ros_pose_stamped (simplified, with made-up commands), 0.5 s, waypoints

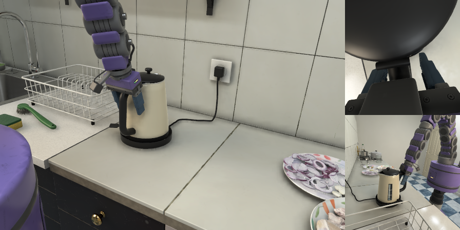R 546 214 139, 34 10 -93, 26 -97 -1, 62. Camera 53 -425 455, 67 63 -39, 69 -72 4
pose: {position: {x: 0.5459, y: 0.2136, z: 0.1388}, orientation: {x: -0.975, y: -0.126, z: -0.180, w: 0.029}}
gripper: {position: 0.0623}

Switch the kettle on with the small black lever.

pose: {position: {x: 0.4769, y: 0.2009, z: 0.1906}, orientation: {x: -0.975, y: -0.126, z: -0.180, w: 0.029}}
gripper: {position: 0.0358}
